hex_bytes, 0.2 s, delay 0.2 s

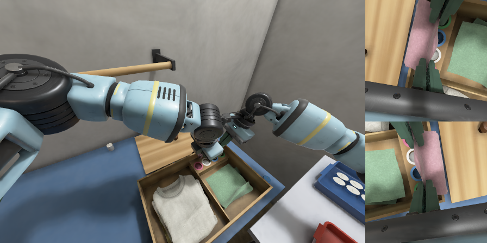R 157 382 336, -41 91 -2, -48 -20 85, 3. L 84 382 295, 12 95 29, 50 20 -85, 3. Base. Head 0 38. Camera 482, 0 61 79, 100 0 0

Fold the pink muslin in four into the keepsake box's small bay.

7DF6C184184D7F9815F917F393C84A7B97F97EBF25800800800800800
